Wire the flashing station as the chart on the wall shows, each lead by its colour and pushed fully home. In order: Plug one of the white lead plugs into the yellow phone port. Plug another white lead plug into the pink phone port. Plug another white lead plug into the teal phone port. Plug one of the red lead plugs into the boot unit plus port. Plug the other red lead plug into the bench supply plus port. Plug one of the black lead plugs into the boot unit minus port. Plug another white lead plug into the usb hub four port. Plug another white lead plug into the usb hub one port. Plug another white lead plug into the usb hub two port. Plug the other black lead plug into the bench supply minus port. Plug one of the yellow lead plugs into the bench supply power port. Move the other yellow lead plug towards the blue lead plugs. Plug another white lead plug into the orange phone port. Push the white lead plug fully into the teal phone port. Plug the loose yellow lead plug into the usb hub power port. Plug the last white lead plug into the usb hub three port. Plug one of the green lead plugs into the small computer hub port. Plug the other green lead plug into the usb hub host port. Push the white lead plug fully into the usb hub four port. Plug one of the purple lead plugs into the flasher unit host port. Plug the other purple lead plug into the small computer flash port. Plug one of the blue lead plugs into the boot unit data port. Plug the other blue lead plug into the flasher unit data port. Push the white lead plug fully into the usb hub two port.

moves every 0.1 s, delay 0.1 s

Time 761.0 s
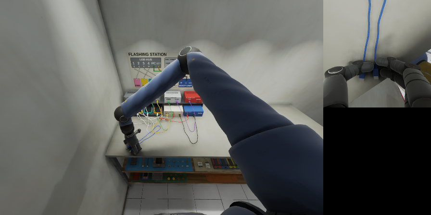C540 R450688354500600500573500432008t500481658i515505660m485518660e533538378

hold
Rt500504499i500497499m500497499
R500499499m500497499
Rt500504498i500497499m500496499
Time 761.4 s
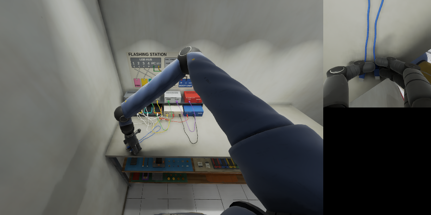C540 R450688354500600500573500432003t500484658i515504659m485516659e533538378

Rt500504498i500497499
Rt500502500i500498500
Rm500498500
hold
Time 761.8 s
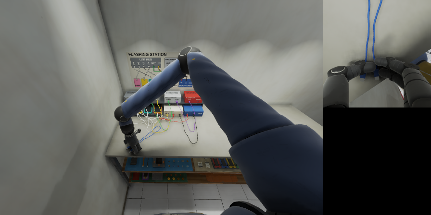C540 R450688354500600500573500432001t500486658i515503659m485515659e533538378

Rt500502499m500497499
Rm500497499
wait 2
R500494499
R500485499e503487499
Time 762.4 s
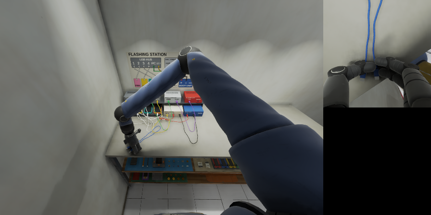C540 R450688354500600500573500432001t500486658i515503660m485515660e533537378

R507478500500506499500t500503499i500498499
R518476501500515499500i500497499m500498499
R529477503499522499500t500504499m500497499
R536481503499527499500t500504498i500496498
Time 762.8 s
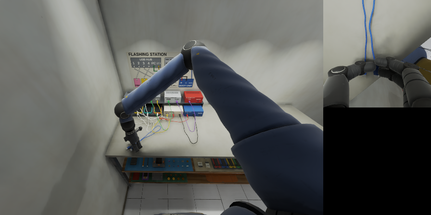C540 R454680354500600500565500424000t500486658i515503660m485513660e538531378

R539483503499530499500t500505498m500496499e545494502
R540484504499530499500t500505497
R541484504498530499500t500506497i500495497m500496498
R544486502498529499500m500495498
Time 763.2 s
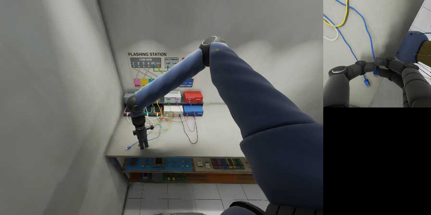C540 R470673356500600499527499404000t500487658i515502660m485512660e558528379

R547488502499528499500t500507496e557497494
R549490501499527500500i500494497e557496490
R552492500499525500500t500508496m500494497
R554494500499524500500t500508495i500494496
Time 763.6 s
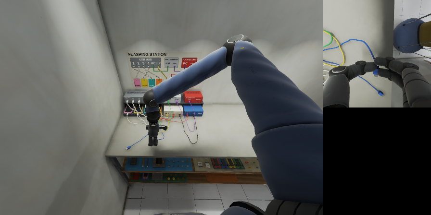C540 R491667357499600497483496401000t500487658i515502660m485512660e583527376

R556497499499523499500t500509495i500494496m500493497e564503481
R557498499498521499500i500493495m500492496e565503476
R557498498499520500500t500510494e566504471
R557499498499520500500e566506467
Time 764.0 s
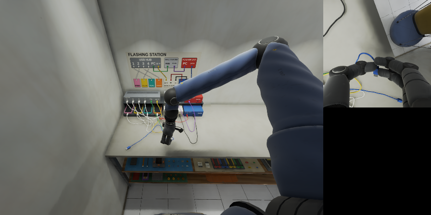C540 R516666357497600495450494413000t500487659i515502660m485512660e612528367

R557498499499521500500e564506463
R558499498499521500500e563508458
R557499498500520500500e562509454
R557499498500520499500e558510452
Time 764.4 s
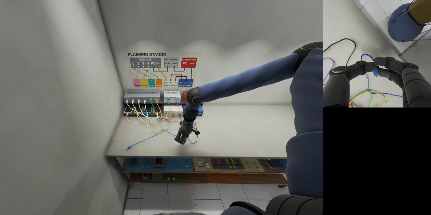C540 R541666357494600495426492433000t500487659i515502660m485512660e640530351

R557499500499521500500e554511448
R556500504499521500500e551513446
R553501513500520500500e543522450
R549502524500519500500e534524458
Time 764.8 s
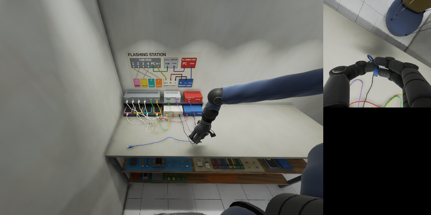C540 R566666358492600496409491460000t500487659i515502660m485512660e665535329

R543504535500517500500
R534506546500514499500
R524506553500512499500
R517506556501510499500e489499517
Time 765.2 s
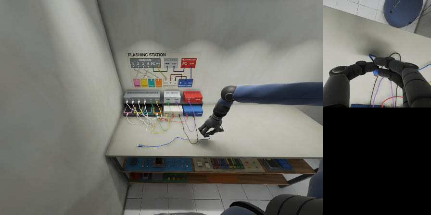C540 R585669374490599498402490485000t500487659i515502660m485512660e673542317

R513508557501508499500e482498525
R510509557501506500500e478500529
R506511555501505500500e477502530
R502512551502504500500
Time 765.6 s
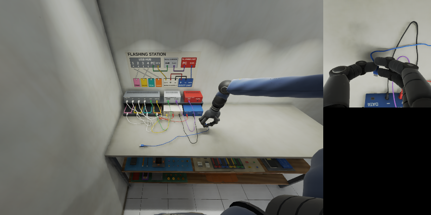C540 R593673398490599498401490498000t500487659i515502660m485512660e667541327

R498512543502503499500
R496511534
R495509525
R495506516
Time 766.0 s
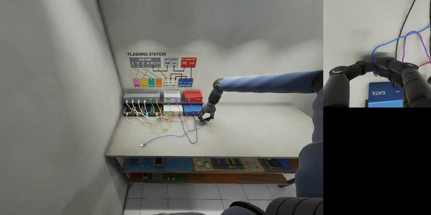C540 R594679417490600499401490503000t500487659i515502660m485512660e657543338

R496503508
R498500502501500500500
hold
R499498499501500500500
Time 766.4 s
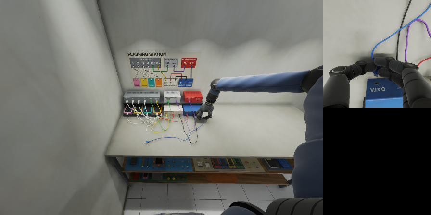C540 R593681422490600499401490503000t500487659i515502660m485512660e653544342

hold
R499500497502499497500e497499503
R501503494505496493500
R502505491507495489500e498507502
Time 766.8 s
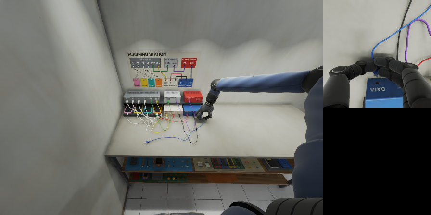C540 R593682422492600501400492502000t500487659i515502660m485512660e653544342

R502506490508495487500e501512500
R502506490508494488500e500511501
R502505492507495490500e500512501
R502504493505497493500t500508495i500496497m500494497e501513500
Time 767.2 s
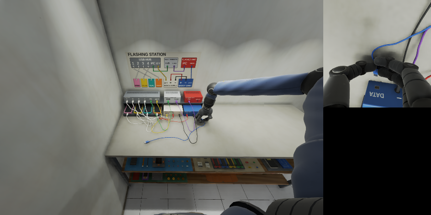C540 R595685419508599512401509493000t500487659i515502660m485512660e654547342

R500501496t500500498i500506499m500500498e500509501
R499499499501500499500t500492500i500516501m500507500e499506502
Rt500489501i500518501m500510500
Rt500490501i500515501
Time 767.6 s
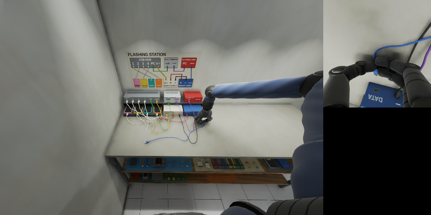C540 R595687418514598517402515491002t500486658i515507659m485513659e654550341

Rt500495500
hold
hold
hold
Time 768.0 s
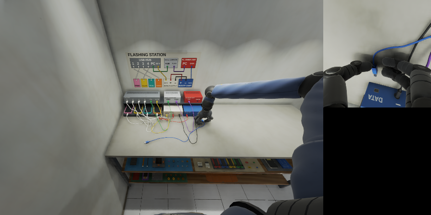C540 R595687418514598517402516491023t500476659i515522660m485522660e654550341

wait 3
R502497500495497503500t500495500i500505500m500505500
R506496502490494507500
R509497504489494509500
R511498505490495509500i500502500
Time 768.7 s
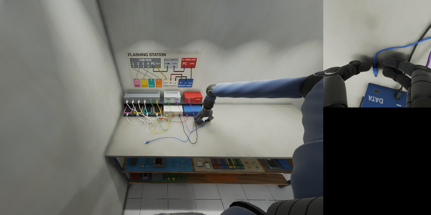C540 R597687418509599510401510486030t500473659i515525660m485526660e655550341

R508498504494497505500
R505498501498499502500
R503498499
R504498499
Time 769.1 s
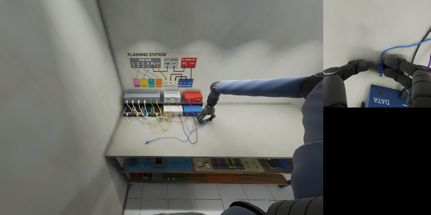C540 R600687420500600500402500481034t500471659i515527660m485527660e655551340

R504498500
R504499500
R504499500
R503498500
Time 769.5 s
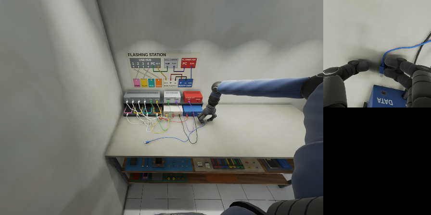C540 R602687420500600500402500481034t500471659i515527660m485527660e656551340

R502498500
hold
hold
hold
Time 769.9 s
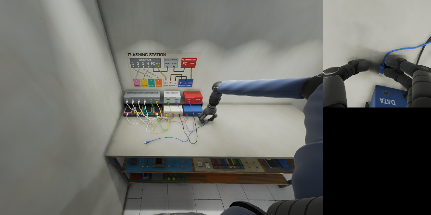C540 R603687421500600500402500481034t500471659i515527660m485527660e656551339

R500497499
R501496499
R502495499
R503496499
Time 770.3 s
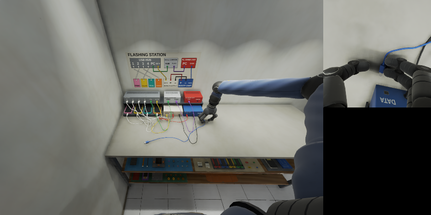C540 R604686421500600500402500481034t500471659i515527660m485527660e657551339

R503497500
R503497500
R503497500
R503498499
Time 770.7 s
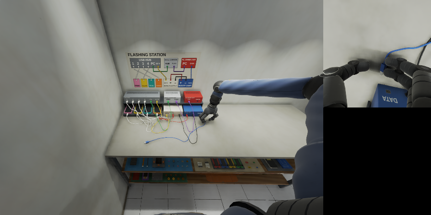C540 R605685421500600500402500481034t500471659i515527660m485527660e657551338

R502498499
hold
hold
hold
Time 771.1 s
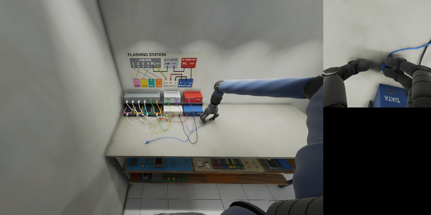C540 R606685421500600500402500481034t500471659i515527660m485527660e657551338

R501499499
R503499499
R504500500e498499502
R504500500
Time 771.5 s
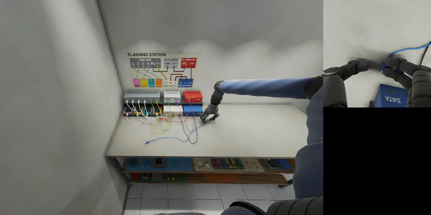C540 R607685421500600500402500481034t500471659i515527660m485527660e658551338

R503499500
R503500500
hold
hold
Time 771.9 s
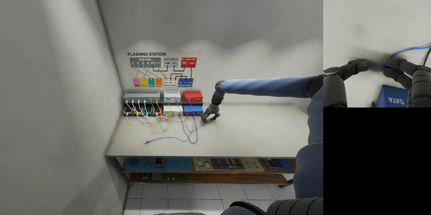C540 R609685422500600500402500481034t500471659i515527660m485527660e658549338

R499496499m500501501
R498494498t500504500i500496500m500497501
R495494498t500504499i500498499m500498499
R492495497t500506498i500496498m500496498
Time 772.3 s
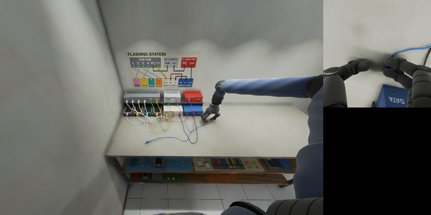C540 R609685422500600500402500481032t500472659i515527660m485527660e658549338

R490496497t500509496i500494497m500493497
R491497497t500500501i500499501m500499501
R494498498t500499501i500499501m500499501
Rt500496503i500502502m500502502
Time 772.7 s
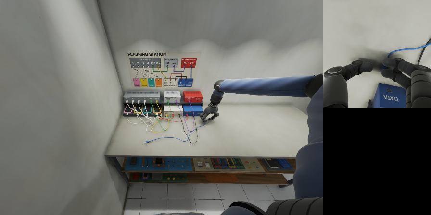C540 R606684421500600501402500481019t500479656i515522658m485521658e657549338

Rt500498501
hold
R498498499500500499500
R494499496500503497500
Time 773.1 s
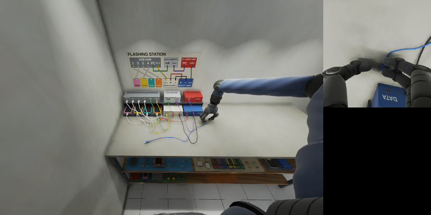C540 R605684421500600500402500481025t500476659i515523660m485523660e657549338

R489499494501506494500
R487499494501507493500
R488498494501507494500
R494498496
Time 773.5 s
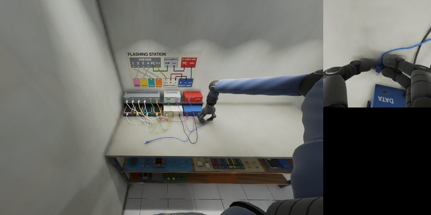C540 R601684419508600501401508489025t500475659i515523660m485523660e654549342

hold
hold
R498501499500500498500t500501500i500499500m500499500
R497504500500501496500
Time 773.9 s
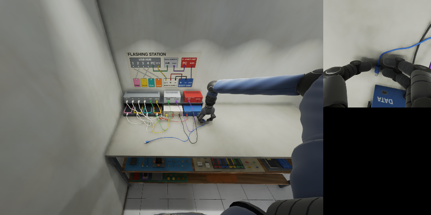C540 R601684419510600501401510492025t500475659i515523660m485523660e653549343

R497504501500501495500
R499504500500501495500
R499504500501501495500
R499504500501501496500
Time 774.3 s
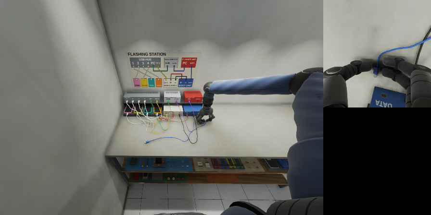C540 R600687419517599501402517493023t500476659i515522660m485522660e649549347

hold
R499499499500500499500
Rt500504500i500496500m500496500
R499499499m500495500
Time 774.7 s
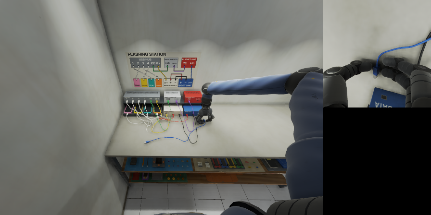C540 R600688419519598501402520494023t500476658i515522660m485522660e646550349

Rt500504500i500495500m500495500
Rt500503500i500496500m500495500
Rt500503500i500496500m500495500
Rt500503500i500496500m500495500
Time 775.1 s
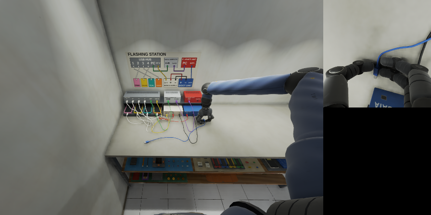C540 R600688419520598501402520494012t500481659i515516660m485516660e646550349

Rt500501500i500496500m500495500
Rt500498500i500496501m500501500
Ri500495500
Ri500495500
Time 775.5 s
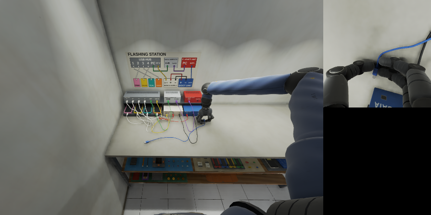C540 R600688419520598501402520494009t500481659i515512660m485513660e646550349

Ri500495500
Ri500495500
Ri500495500
Rt500503499i500499499m500499499
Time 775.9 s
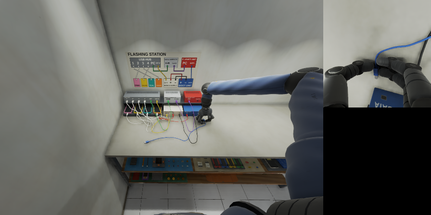C540 R600688419520598501402520494007t500480659i515506661m485515660e646550349

Rt500505498i500499498m500497498
Rt500505498
Rt500503499i500499499m500497499
hold
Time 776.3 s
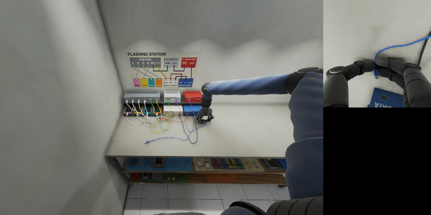C540 R600688419520598501402520494004t500483658i515506659m485514660e646550349

hold
Rt500503499
hold
Ri500498499
Rm500496499
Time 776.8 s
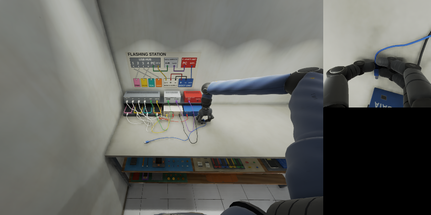C540 R600688419520598501402520494004t500484658i515506659m485514660e646550349

hold
Rt500503499
hold
Ri500497499
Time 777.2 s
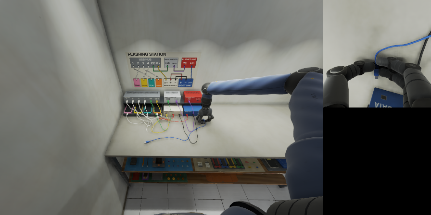C540 R600688419520598502402520494003t500484658i515506659m485514660e646550349

hold
Rm500496498
Rt500504499
Rm500495498
hold
Rt500504498i500497498
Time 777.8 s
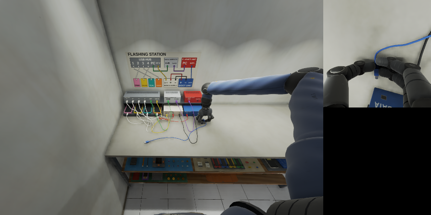C540 R600688419520598502402520494003t500484658i515505660m485514660e646550349

hold
hold
hold
Rt500504498
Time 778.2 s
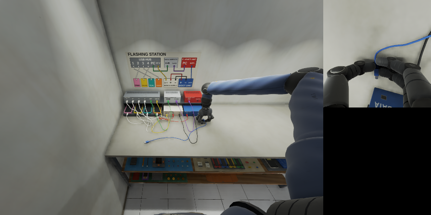C540 R600688419520598502402520494003t500484658i515505660m485514660e646550349

hold
Ri500496498m500494498
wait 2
Rt500505498
hold
Rm500494497
Ri500496498
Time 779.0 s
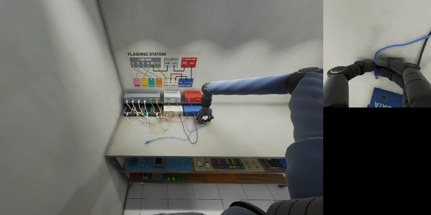C540 R600688419520598502402520494002t500485658i515505660m485514661e646550349

hold
hold
hold
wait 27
R500490496
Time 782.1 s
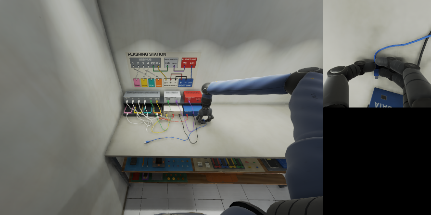C540 R600688419520598502402520494002t500485658i515504660m485514661e646550349

R501482493500502501500e507493494
R507480491499508507500e519494483
R512483490499514513500e530499472
R516487489500518517500
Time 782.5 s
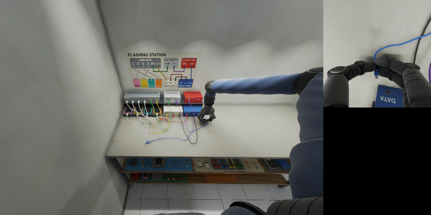C540 R602682417513599500401513502001t500485658i515504660m485514661e651548345

R517489490501519518500
R517492489502519518500
R516492490503519518500
R516492489505519518500
